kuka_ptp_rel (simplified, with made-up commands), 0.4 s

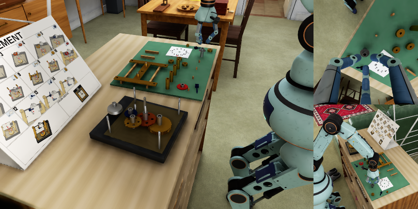R joints 34 19 114 8 40 -45, 355 -242 91, 1 0 -100, 99 10 1, 27, tips 0 -21 146, 19 11 147, -19 11 147. Torso joints 268. Base. Camera 240 786 500, 25 -75 -61, -95 -31 -1

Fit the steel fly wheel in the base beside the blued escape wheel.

PTP_REL {A1 0.21, A2 0.12, A3 -0.07, A4 0.03, A5 -0.04, A6 -0.24}
GRIP(26.7)
